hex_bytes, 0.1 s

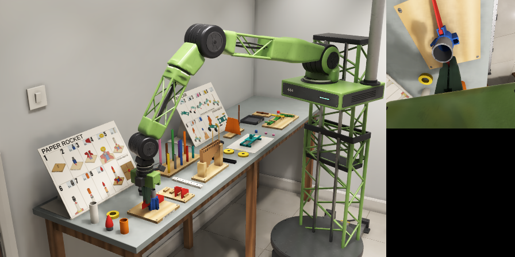R -199 826 1547, 0 100 -1, 84 -1 -55, 1. Base. Camera 874, -1 32 95, 100 3 0

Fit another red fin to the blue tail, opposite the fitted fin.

7F980481F800800800FFC800800800
